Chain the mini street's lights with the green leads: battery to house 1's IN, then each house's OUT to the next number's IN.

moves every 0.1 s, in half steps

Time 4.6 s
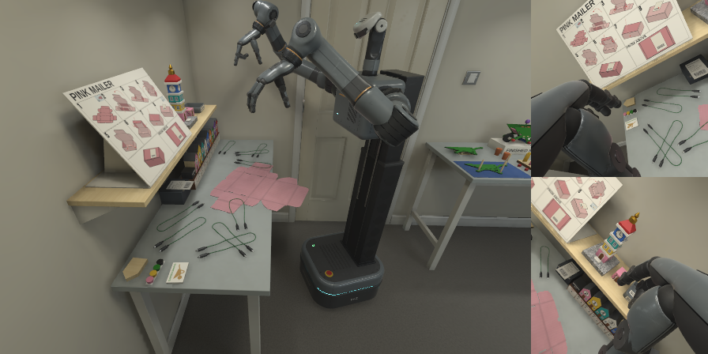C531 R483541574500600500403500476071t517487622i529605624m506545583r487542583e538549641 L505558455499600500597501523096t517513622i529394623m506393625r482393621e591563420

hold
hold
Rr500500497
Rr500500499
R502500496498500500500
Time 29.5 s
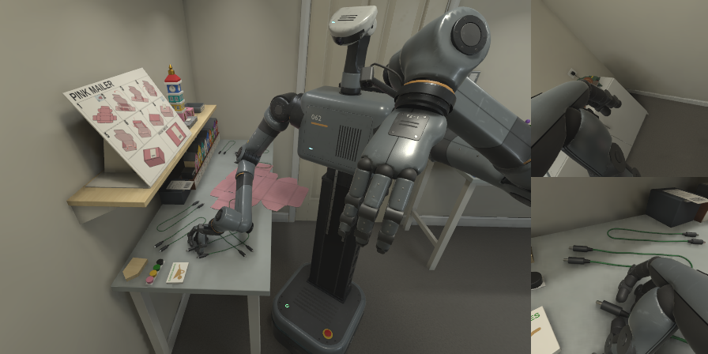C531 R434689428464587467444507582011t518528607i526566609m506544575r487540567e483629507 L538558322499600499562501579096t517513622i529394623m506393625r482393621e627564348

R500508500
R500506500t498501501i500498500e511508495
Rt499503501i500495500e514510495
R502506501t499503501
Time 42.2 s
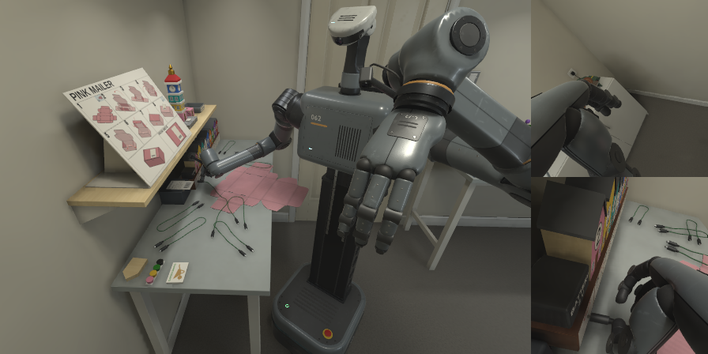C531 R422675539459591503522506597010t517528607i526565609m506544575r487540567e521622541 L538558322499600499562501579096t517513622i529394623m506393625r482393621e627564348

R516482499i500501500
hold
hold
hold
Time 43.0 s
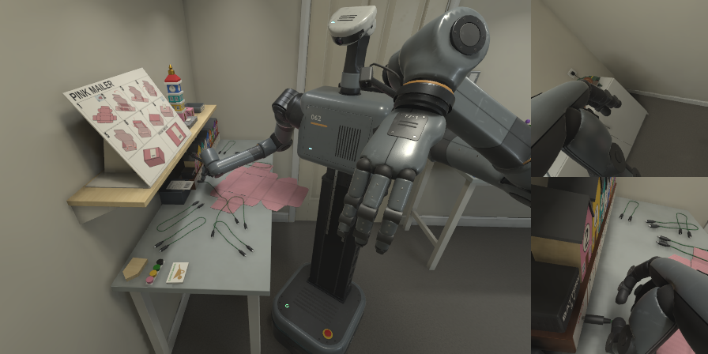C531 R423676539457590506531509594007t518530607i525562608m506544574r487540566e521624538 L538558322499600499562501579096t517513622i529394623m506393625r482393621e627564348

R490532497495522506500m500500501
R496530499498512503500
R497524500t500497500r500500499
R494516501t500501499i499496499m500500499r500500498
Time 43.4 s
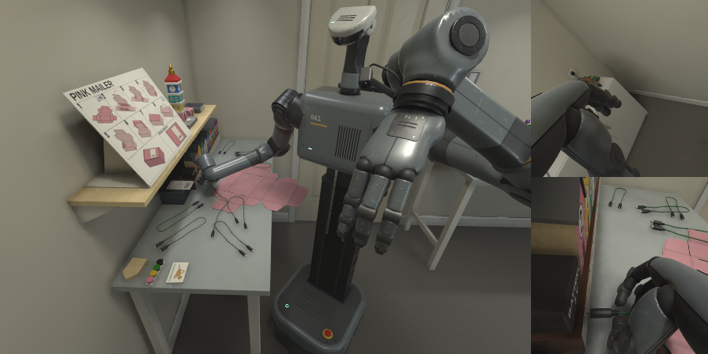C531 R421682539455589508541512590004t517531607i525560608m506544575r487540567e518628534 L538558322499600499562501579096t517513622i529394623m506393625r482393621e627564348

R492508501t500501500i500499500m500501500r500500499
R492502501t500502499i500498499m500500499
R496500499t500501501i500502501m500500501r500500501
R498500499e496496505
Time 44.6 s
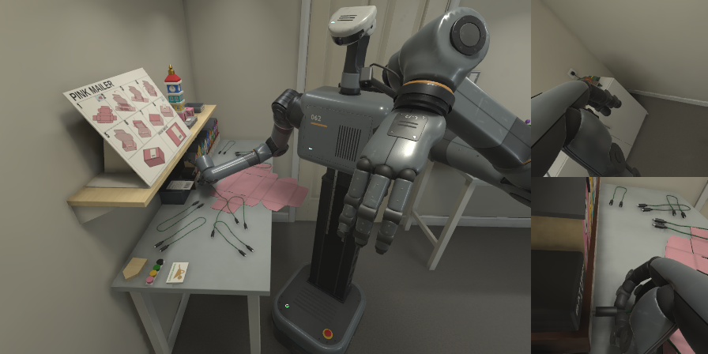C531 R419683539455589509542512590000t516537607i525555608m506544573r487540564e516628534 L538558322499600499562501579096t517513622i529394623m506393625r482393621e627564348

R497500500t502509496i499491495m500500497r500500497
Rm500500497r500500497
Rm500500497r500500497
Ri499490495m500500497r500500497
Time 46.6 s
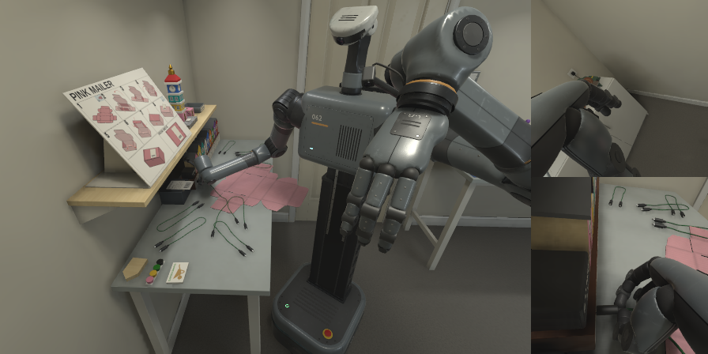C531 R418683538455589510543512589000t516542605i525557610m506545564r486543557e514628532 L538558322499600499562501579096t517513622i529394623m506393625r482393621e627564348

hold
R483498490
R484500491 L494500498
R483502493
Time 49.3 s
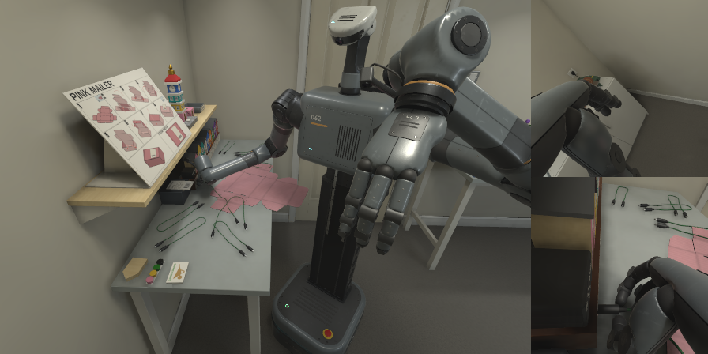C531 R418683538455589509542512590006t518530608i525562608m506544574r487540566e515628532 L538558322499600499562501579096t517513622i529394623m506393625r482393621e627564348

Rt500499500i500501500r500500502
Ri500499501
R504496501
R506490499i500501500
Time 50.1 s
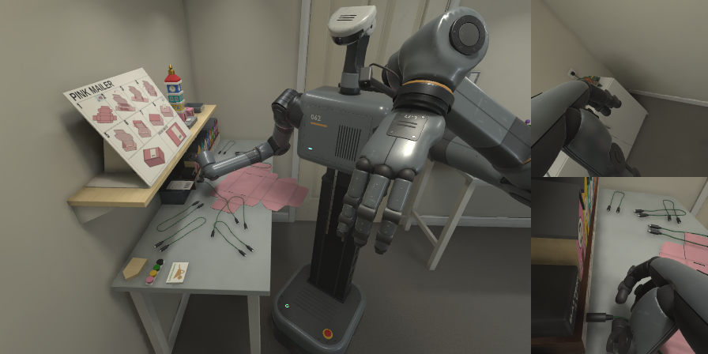C531 R422677538455589509542512590009t517529608i526564609m506544575r487540567e518627535 L537558322499600499562501579096t517513622i529394623m506393625r482393621e627564348

R526474499 L502500501
R517484500i500501500
R507492500
hold
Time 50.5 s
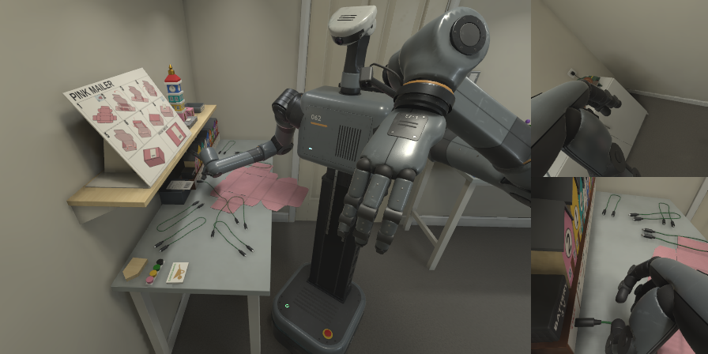C531 R425674538455589509542512590011t517527608i526566609m506544575r487540567e522626536 L538558322499600499562501579096t517513622i529394623m506393625r482393621e627564348

hold
hold
R503500492500494500500
R505500484500486500500
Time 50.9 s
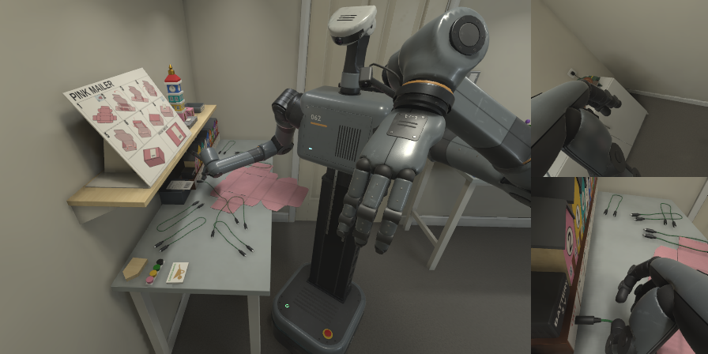C531 R426674537455589508539512591011t517527608i526566609m506544575r487540567e522626536 L538558322499600499562501579096t517513622i529394623m506393625r482393621e627564348

R510502473500478500500
R513502462502470501500e522484521
R515500456502464501500e524478525
R514500453500462500500e525478523
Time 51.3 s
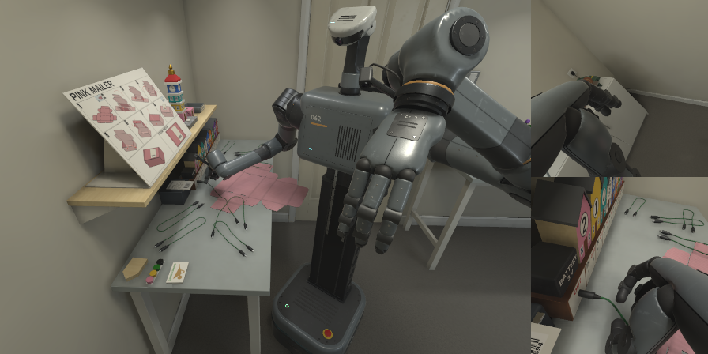C531 R428674528454589498517511598011t517527608i526566609m506544575r487540567e527623540 L538558322499600499562501579096t517513622i529394623m506393625r482393621e627564348

R515500452500462500500e522478521
R515502452500462500500e519476521
R514502451500462500500e516474522
R514502451500462500500e513474522
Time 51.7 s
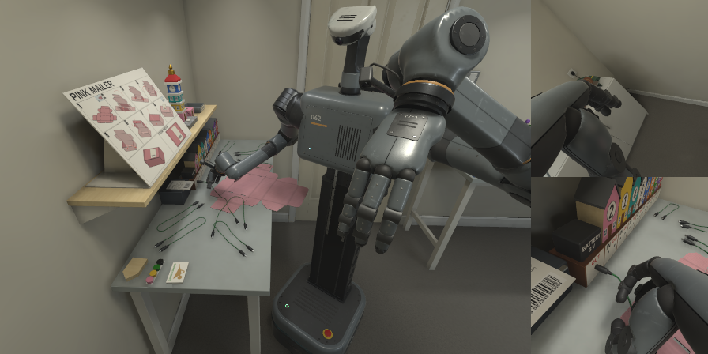C531 R432674517456589486489511599011t517527608i526566609m506544575r487540567e531618544 L538558322499600499562501579096t517513622i529394623m506393625r482393621e627564348

R514500453502462501500
R514500453499462502500
R515502452499460502500
R514502451500460500500e500474520
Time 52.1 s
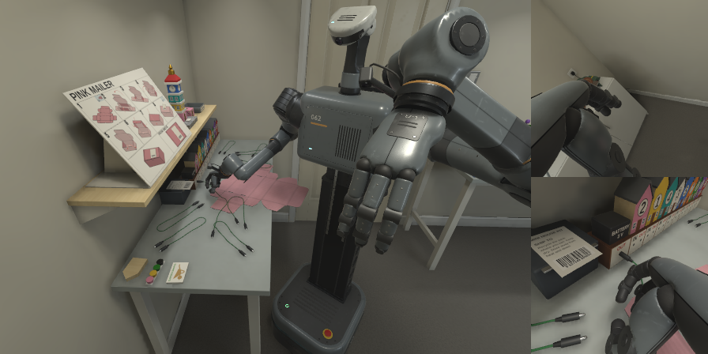C531 R435675506461588474461510592011t517527608i526566609m506544575r487540567e533613548 L538558322499600499562501579096t517513622i529394623m506393625r482393621e627564348

R513502452500462500500e495474521
R513500452499462502500e491474518
R515502452500462500500
R514502451500462500500
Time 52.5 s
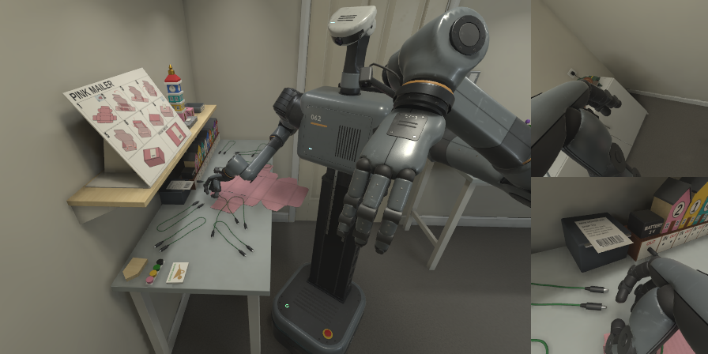C531 R438675495469588465437509577011t517527608i526566609m506544575r487540567e532608552 L538558322499600499562501579096t517513622i529394623m506393625r482393621e627564348

R514500451499462502500
R513500452499462502500e481476516
R513502452500462500500
R511502451500462500500
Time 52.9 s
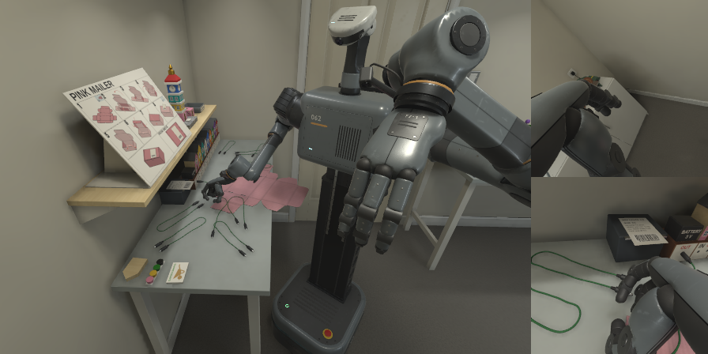C531 R441675486478588458420508559011t517527608i526566609m506544575r487540567e528603555 L538558322499600499562501579096t517513622i529394623m506393625r482393621e627564348

R512502449500462500500
R512500449499462502500
R512500449499462502500e463480510
R512500449500460500500
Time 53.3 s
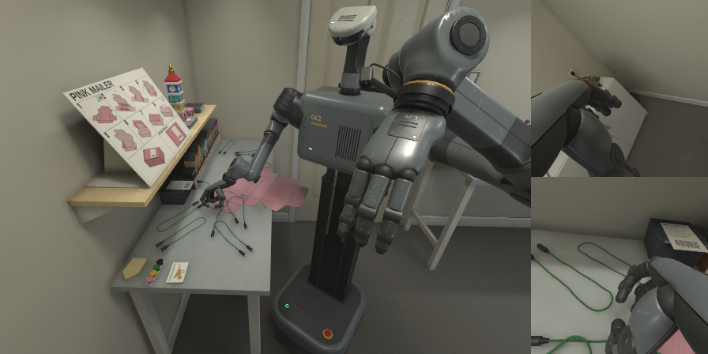C531 R445675473492588454405507531011t517527608i526566609m506544575r487540567e521601557 L538558322499600499562501579096t517513622i529394623m506393625r482393621e627564348

R512502449500460500500
R512502449497462500500
R514502451497464500500
R510502453500464500500
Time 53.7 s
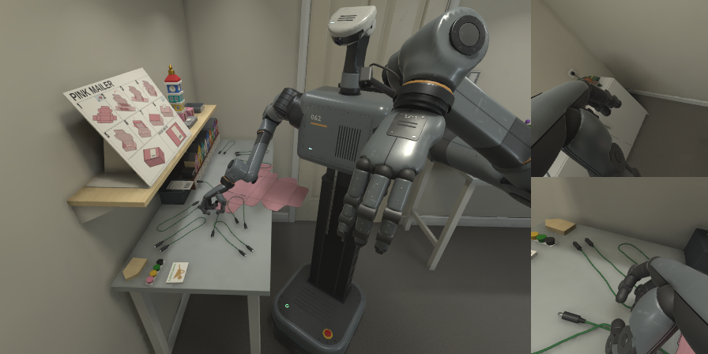C531 R448676462504588452400507504011t517527608i526566609m506544575r487540567e512598557 L538558322499600499562501579096t517513622i529394623m506393625r482393621e627564348

R508508462500470500500
R506514472500478500500
R505516484e480504493
R502514494500496500500
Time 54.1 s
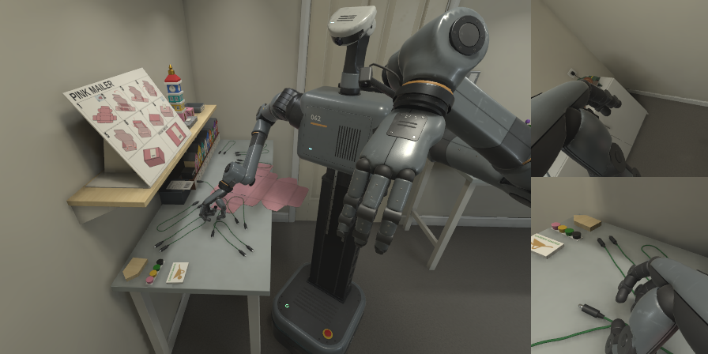C531 R449679457511588454401507490011t517527608i526566609m506544575r487540567e505598555 L537558322499600499562501579096t517513622i529394623m506393625r482393621e627564348

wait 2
R500500500
hold
R500502500
R499506494
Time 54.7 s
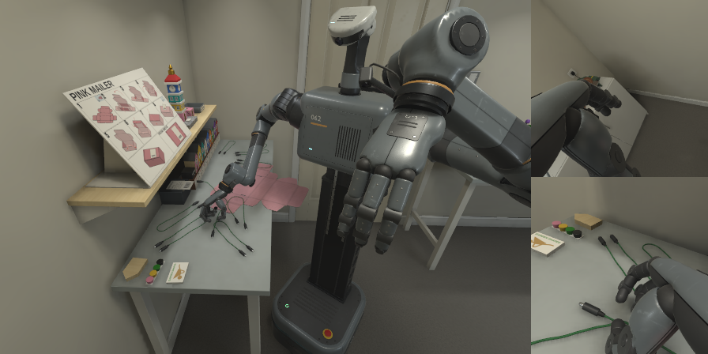C531 R449680457511588454401507490011t517527608i526566609m506544575r487540567e504598555 L538558322499600499562501579096t517513622i529394623m506393625r482393621e627564348

R497512483498502499500
R496520472498504499500
R496528465500504500500
R496530468500504500500
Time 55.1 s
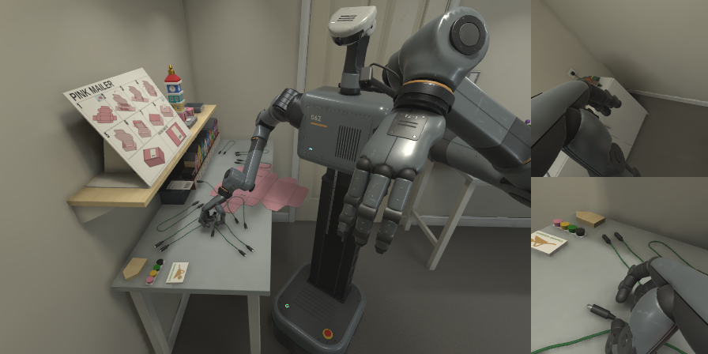C531 R449684452510588453401507492011t517527608i526566609m506544575r487540567e503605551 L538558322499600499562501579096t517513622i529394623m506393625r482393621e627564348

R498526476500504500500
R499522487
R499520494
R500516500
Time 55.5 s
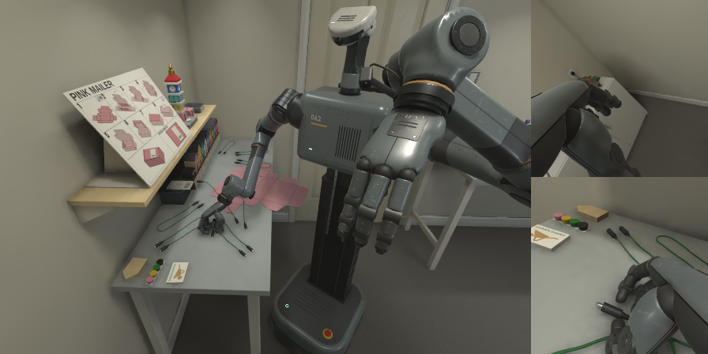C531 R448689448509588453400507494011t518528607i526566609m506544575r487540567e504611547 L538558322499600499562501579096t517513622i529394623m506393625r482393621e627564348

R500514503
Rt499499501
hold
Rt498499502
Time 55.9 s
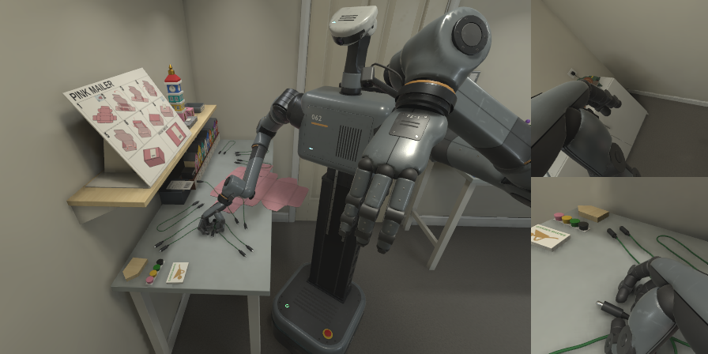C531 R448689448509587452400507493011t518528606i526565609m506544575r487540567e504611547 L538558322499600499562501579096t517513622i529394623m506393625r482393621e627564348

hold
Rt498498502
hold
hold
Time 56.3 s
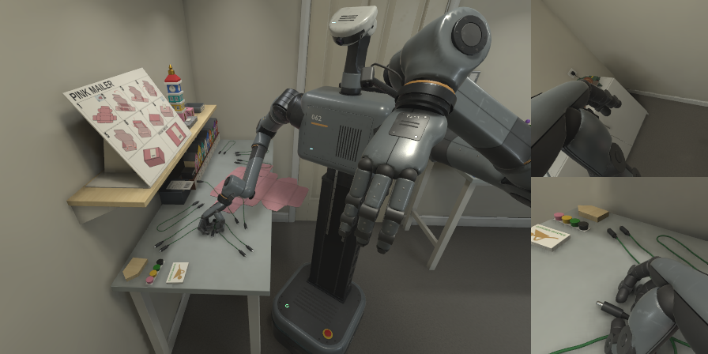C531 R448689448509588453400507493011t518527606i526565609m506544575r487540567e504611547 L538558322499600499562501579096t517513622i529394623m506393625r482393621e627564348

R500508503t497498503
R500504503
hold
Rt498501501i500497500
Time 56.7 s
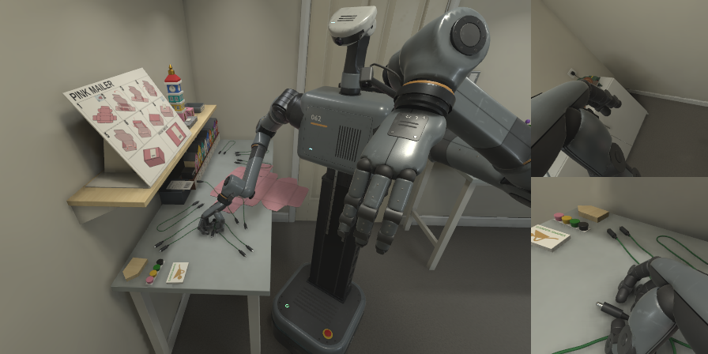C531 R448688448509588453400507493011t518528608i526565609m506544575r487540567e504611547 L538558322499600499562501579096t517513622i529394623m506393625r482393621e627564348

R500508503t499504501i499495500
Rt500504500i500495500
Ri499495500
Ri499495500
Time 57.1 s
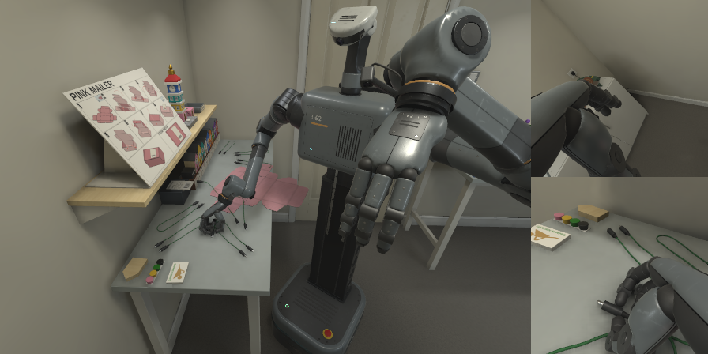C531 R448689448509588453400507494005t519531607i525559609m506544575r487540567e504611547 L538558322499600499562501579096t517513622i529394623m506393625r482393621e627564348

Ri500495500
Rt499502501i500494500
Rt499499500i500499499
Rt499503500i500496498m500500499r500500499
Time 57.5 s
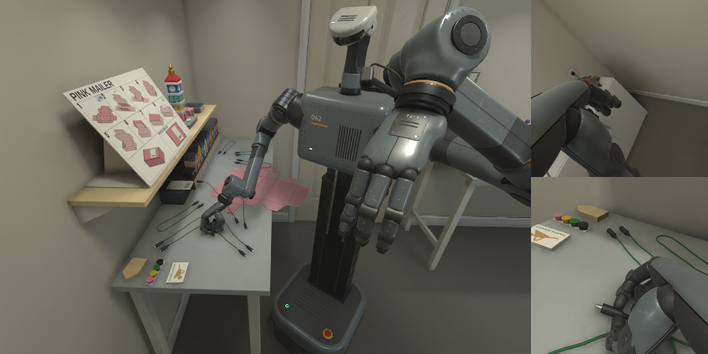C531 R448689448509588453400507494003t519531607i525556609m506544575r487540567e504611547 L538558322499600499562501579096t517513622i529394623m506393625r482393621e627564348

Rt499504499i500495497m500500497r500500497
hold
R498504503m500500497r500500497e497496500
R498500503m500500497r500500497e496494502
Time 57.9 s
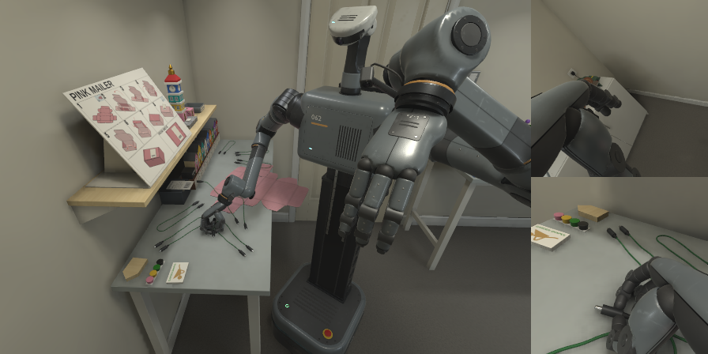C531 R448689448509588453400507494001t518531607i525554609m506544571r487540563e504611547 L538558322499600499562501579096t517513622i529394623m506393625r482393621e627564348

R499492502m500500497r500500497e496492505
R499484502t500504499m500500497r500500497e497490508
R500480500m500500497e495488506
R502482501t501503499i500497499r500501499e495488506
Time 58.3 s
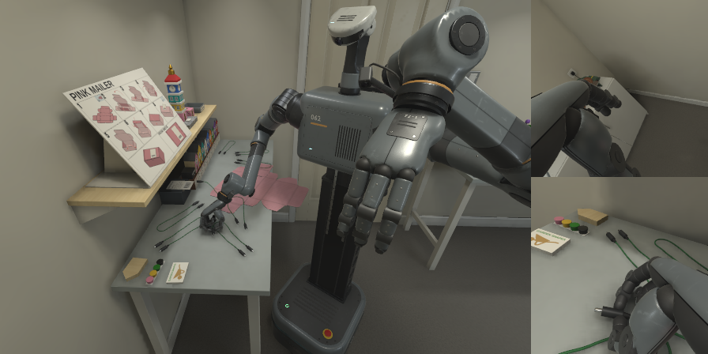C531 R448685448509588453400507494001t517532607i525554609m506544567r487540560e503609548 L538558322499600499562501579096t517513622i529394623m506393625r482393621e627564348

R500490500m500500499e498494503
Rm500500501r500501501e500500500
hold
hold
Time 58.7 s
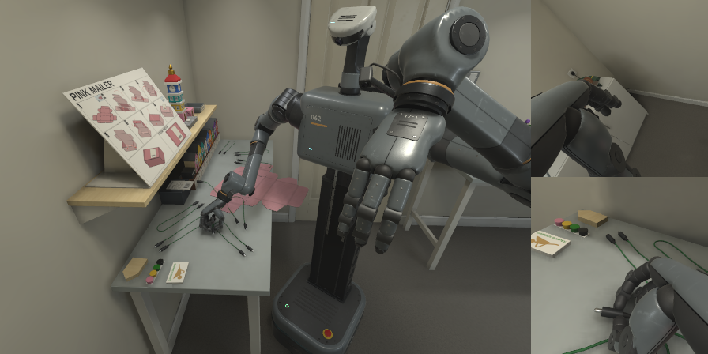C531 R448685448509588453400507494001t517531607i525554609m506544568r487541561e503608549 L537558322499600499562501579096t517513622i529394623m506393625r482393621e627564348

R500490503t501504499m500500501
R501482506499502502500t501505498i500495497m500500499r500500499
R499476519500508500500m500500497r500501498
R497476535500516500500t501506498r500501497
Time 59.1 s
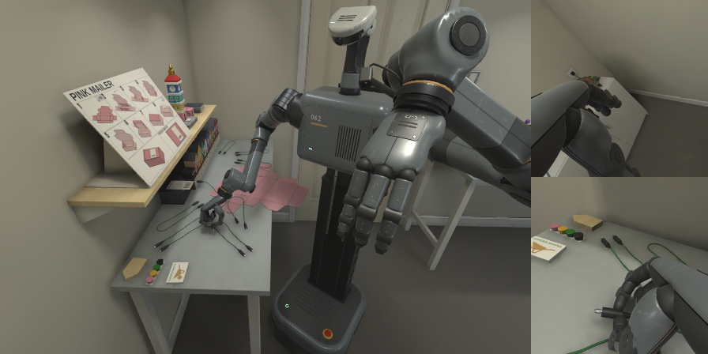C531 R448681451507588452400507498000t516532607i525553609m506544566r487542559e504606551 L538558322499600499562501579096t517513622i529394623m506393625r482393621e627564348

R493482557500526500500i500495497m500500497e539482521
R494492572500532500500i500494497m500501498r500500498
R493498581502534501500
R493500584502536501500t502507498i499493497
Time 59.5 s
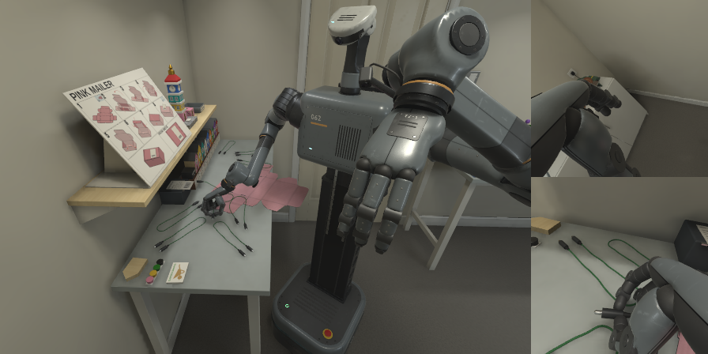C531 R446679465498588452402507518000t516532607i524553609m506545564r487542557e515603555 L538558322499600499562501579096t517513622i529394623m506393625r482393621e627564348

R493500584501538498500t502508497i499492496e562494511
R491500583501538498500t503509497i500492495e551492508
R490500582502538501500t503508497r500501499e549494504
R490500582502538501500t503509496e547496500
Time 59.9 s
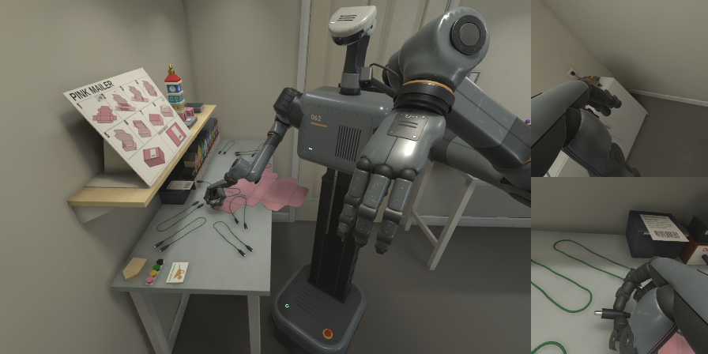C531 R443679485483588456412507547000t516533607i524553609m506545564r486543556e527601556 L538558322499600499562501579096t517513622i529394623m506393625r482393621e627564348

R491502583503538500500t503510496i499491494e543498499
R491502583501538498500t503507497i500494496e538498498
R493500581500536500500t503508497i499493495e535500496
R491500583503536500500t503505498i500495497e531500495
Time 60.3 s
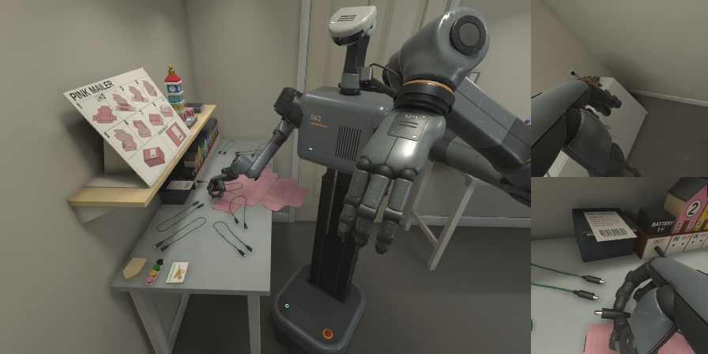C531 R441679501474588461426508567000t516533607i524553609m506545564r486543556e535600556 L538558322499600499562501579096t517513622i529394623m506393625r482393621e627564348

R490500582503538500500e524504495
R490498582501538498500e521506491
R491498580501538498500e531522481
R491500580503538500500e532532474
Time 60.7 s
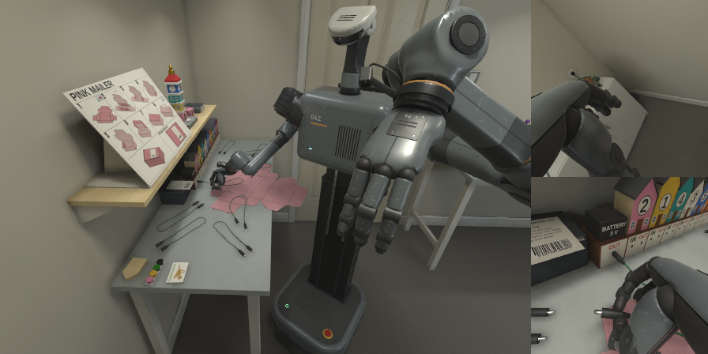C531 R439679521464589472451508587000t516532608i524553609m506545564r486543556e541602554 L538558322499600499562501579096t517513622i529394623m506393625r482393621e627564348

R491502580502538501500t502506498e529540467
R489500579500536500500e520536470
R490500582501538498500e504526481
R488500581501538498500t502507497i499494496
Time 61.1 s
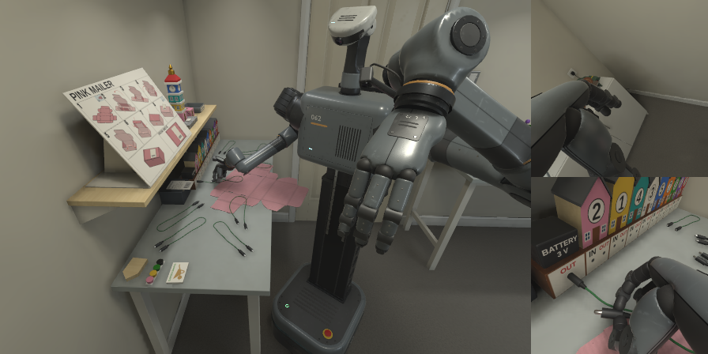C531 R436679539459589483476508597000t516532608i524553609m506545564r486543556e545609548 L538558322499600499562501579096t517513622i529394623m506393625r482393621e627564348

R488500581501538498500t502508497i499493496
R488500581501536498500t502507497i499494496
R490498582501538498500t503508497i500493496e475514497
R489498579501538498500t503506497i500494496e471512499
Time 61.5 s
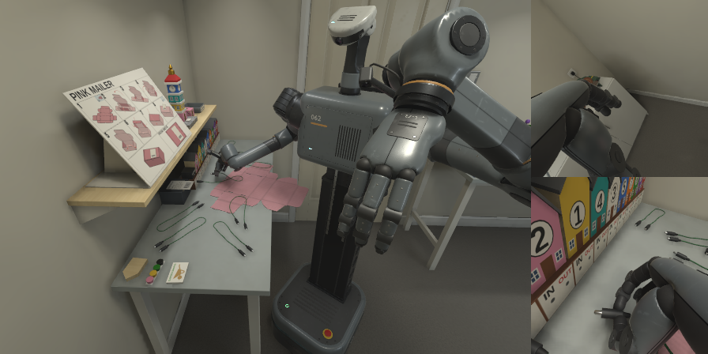C531 R434679557457590494504508600000t516532607i524553609m506545564r486543556e541613547 L538558322499600499562501579096t517513622i529394623m506393625r482393621e627564348

R485500571501532498500t503506498e467514498
R482504561503528500500t502506498e464516496
R478512541502520501500e465514494
R476516522500510500500i500495497
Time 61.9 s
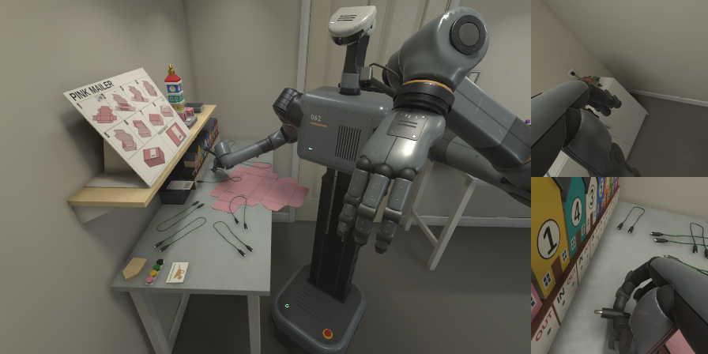C531 R430681569457590502522508597000t516532608i524553609m506545564r486543556e534616546 L538558322499600499562501579096t517513622i529394623m506393625r482393621e627564348

R479512509500504500500
R486508502
R493504500
hold
